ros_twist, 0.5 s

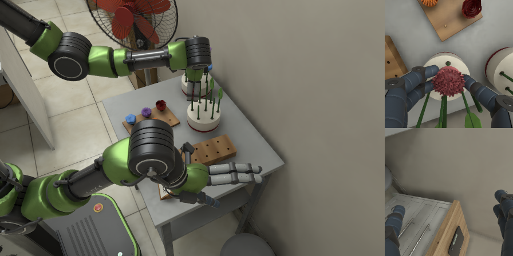R 447 -423 1067, 76 -42 -49, 43 -24 87, 126, tips 0 -75 146, 12 74 147, -12 74 147. L 624 0 928, -3 4 -100, 57 82 1, 31, tips 0 25 145, 12 -23 147, -12 -23 146. Base. Camera 213 -594 1606, 36 52 -77, 83 -55 2

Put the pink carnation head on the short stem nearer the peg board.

right_twist: {linear: {x: 0.000, y: 0.000, z: 0.000}, angular: {x: 0.00, y: 0.00, z: 0.00}}
right_gripper: {position: 0.126}
right_thumb: {thumb_x: 0.000, thumb_y: 0.000, thumb_z: 0.000}
right_index: {index_x: 0.000, index_y: 0.000, index_z: 0.000}
right_middle: {middle_x: 0.000, middle_y: 0.000, middle_z: 0.000}
left_twist: {linear: {x: 0.008, y: -0.005, z: -0.001}, angular: {x: 0.00, y: 0.00, z: 0.00}}
left_gripper: {position: 0.016}
left_thumb: {thumb_x: 0.000, thumb_y: 0.000, thumb_z: 0.000}
left_index: {index_x: 0.000, index_y: 0.000, index_z: 0.000}
left_middle: {middle_x: 0.000, middle_y: 0.000, middle_z: 0.000}
cmd_vel: {linear: {x: 0.000, y: 0.000}, angular: {z: 0.000}}
